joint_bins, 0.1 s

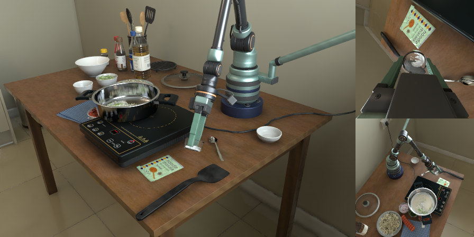R joints -20 21 133 -7 80, 413 147 74, 52 18 -84, -72 -44 -54, 61. Camera 948 721 556, -57 -69 -45, -76 65 -3

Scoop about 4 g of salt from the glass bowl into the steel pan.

128 132 139 92 128 170
